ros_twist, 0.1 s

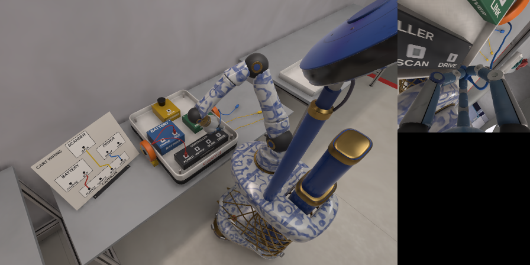R 363 77 922, 0 -62 -79, 0 -79 62, 7, tips 0 -5 145, 13 7 145, -13 6 145. Base. Camera -183 661 1824, 50 -41 -76, -63 -78 1

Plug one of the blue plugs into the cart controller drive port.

twist: {linear: {x: -0.009, y: 0.008, z: -0.039}, angular: {x: 0.00, y: 0.00, z: 0.00}}
gripper: {position: 0.000}
thumb: {thumb_x: 0.000, thumb_y: 0.000, thumb_z: 0.000}
index: {index_x: 0.000, index_y: 0.000, index_z: 0.000}
middle: {middle_x: 0.000, middle_y: 0.000, middle_z: 0.000}
cmd_vel: {linear: {x: 0.000, y: 0.000}, angular: {z: 0.00}}
